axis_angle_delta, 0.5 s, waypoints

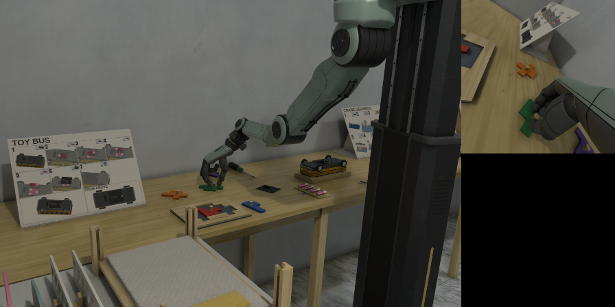R 303 -639 30, 0 0 -100, 97 -22 0, 18, tips 20 38 148, 31 75 150, 8 75 149, -13 48 79. Base. Camera 654 918 576, -25 -93 -25, -97 25 2

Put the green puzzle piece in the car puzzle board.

position: 0.0 0.0 -0.1; rotation: -0.98 -0.07 0.17 0.1; gripper: 0.4; thumb: 0.0 0.6 0.0; index: 0.0 -0.8 0.0; middle: 0.0 -0.9 0.0; ring: 0.0 0.0 0.1
